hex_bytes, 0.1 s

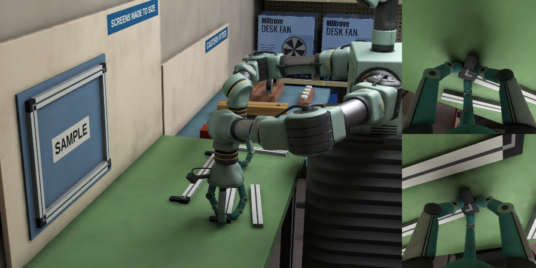R 109 717 1848, 0 100 1, 87 0 49, 26, tips 0 -19 146, 20 11 146, -16 13 146. L 61 717 1471, 0 100 0, -74 0 67, 27, tips 0 19 146, 22 -11 146, -17 -13 146. Base. Camera 1581, 0 32 95, 100 0 0

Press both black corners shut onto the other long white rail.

7FD80D8008037F8869CBF8007E480281380D8077F080C8068087F97FF8068077BCCA280081D8008127F47FA7F47F2800800800800
